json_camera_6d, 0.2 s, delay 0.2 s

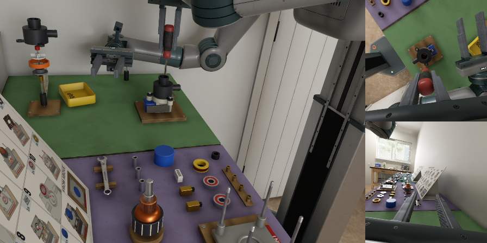R -217 -139 897, 5 49 -87, -99 -6 -9, 50. L -46 -235 984, -11 87 48, -99 -14 3, 29. Base. Camera 484, 10 -87 -48
{"right": {"position": [-0.217, -0.139, 0.897], "rotation": [0.097, -0.871, -0.482, -0.994, -0.062, -0.089], "gripper": 0.050}, "left": {"position": [-0.046, -0.235, 0.984], "rotation": [-0.091, 0.472, -0.877, -0.990, -0.137, 0.029], "gripper": 0.029}, "base": [0.000, 0.000, 0.000]}

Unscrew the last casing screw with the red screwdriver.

{"right": {"position": [-0.217, -0.139, 0.897], "rotation": [0.097, -0.871, -0.482, -0.994, -0.062, -0.089], "gripper": 0.050}, "left": {"position": [-0.045, -0.240, 0.980], "rotation": [-0.728, 0.266, -0.631, -0.678, -0.415, 0.607], "gripper": 0.001}, "base": [0.000, 0.000, 0.000]}
